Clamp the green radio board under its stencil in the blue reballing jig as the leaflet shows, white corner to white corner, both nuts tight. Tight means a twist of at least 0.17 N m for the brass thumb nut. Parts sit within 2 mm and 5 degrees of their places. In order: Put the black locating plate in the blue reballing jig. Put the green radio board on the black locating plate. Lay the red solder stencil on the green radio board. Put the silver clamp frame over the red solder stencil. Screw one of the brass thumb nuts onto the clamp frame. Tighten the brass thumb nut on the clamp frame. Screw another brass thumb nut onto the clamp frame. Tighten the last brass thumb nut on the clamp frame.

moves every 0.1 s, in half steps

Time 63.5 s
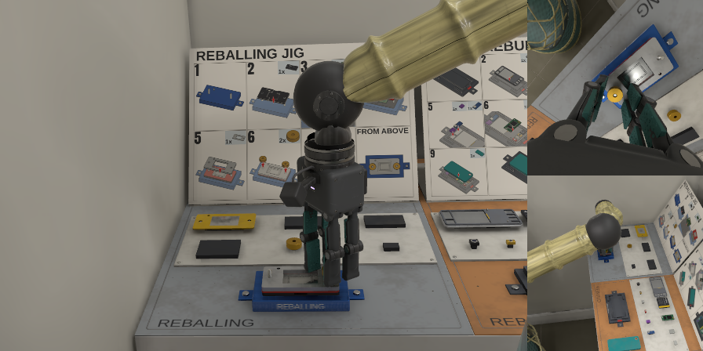C522 R517609443500600499452501588036e624500425

hold
hold
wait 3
R498502498
hold
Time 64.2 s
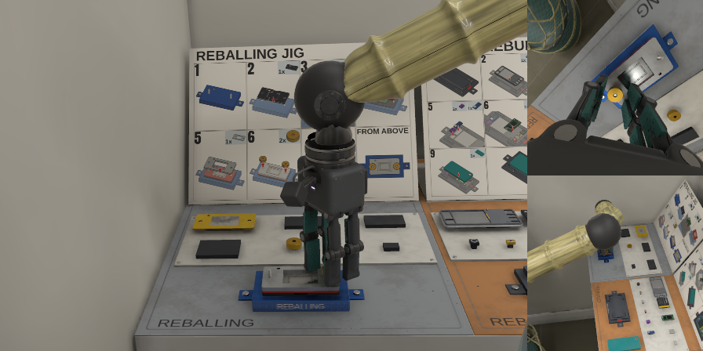C522 R517610443500600499452501588036e624500425

hold
hold
R500494500
R500488502
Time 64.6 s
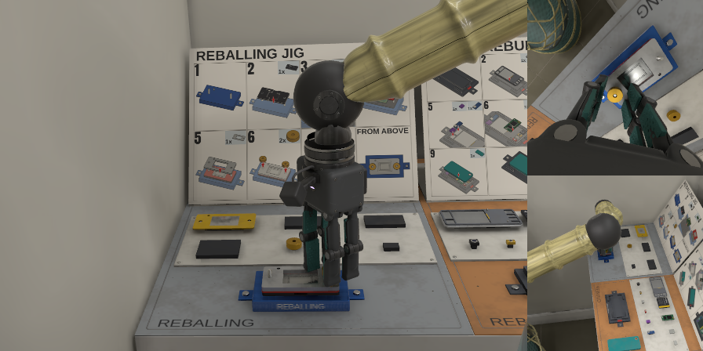C522 R517609443500600499452501588036e624500425

R497484510500502500500e502500500
R492482523500504500504e498504502
R483490545500508500500e484508505
R476502566502512500500e471518510
